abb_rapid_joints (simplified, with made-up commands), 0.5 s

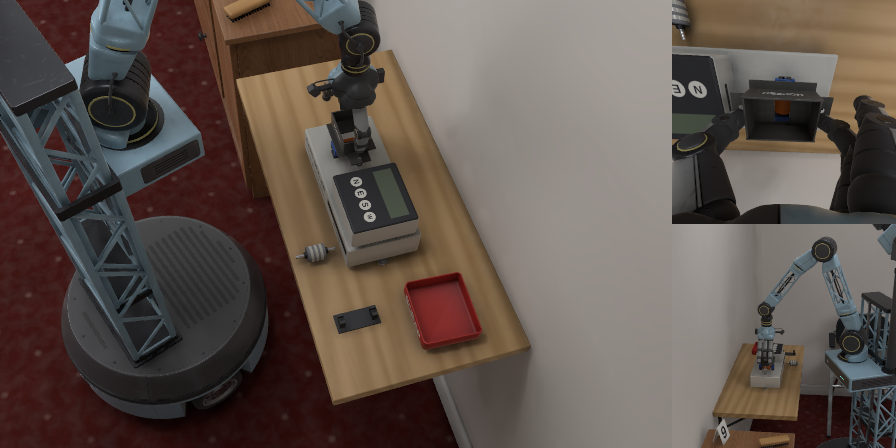R joints 34 16 2 127 -1 37 -100, 476 -258 975, 1 0 -100, 36 93 0, 92, tips 0 -62 176, 30 99 175, 0 53 178, -30 99 175. Torso joints 484. Camera -233 -1074 2230, 35 42 -84, 80 -60 3
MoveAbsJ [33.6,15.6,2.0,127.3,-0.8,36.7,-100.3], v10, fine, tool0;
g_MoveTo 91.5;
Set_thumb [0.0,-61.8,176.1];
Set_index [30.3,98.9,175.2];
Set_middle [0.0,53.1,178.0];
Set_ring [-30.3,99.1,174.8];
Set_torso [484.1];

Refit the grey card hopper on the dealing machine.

MoveAbsJ [33.1,17.8,1.9,127.2,-1.4,35.6,-99.3], v40, fine, tool0;
g_MoveTo 76.4;
Set_thumb [0.0,-38.9,174.1];
Set_index [30.3,98.8,175.3];
Set_middle [0.0,20.5,172.2];
Set_ring [-30.3,98.8,175.0];
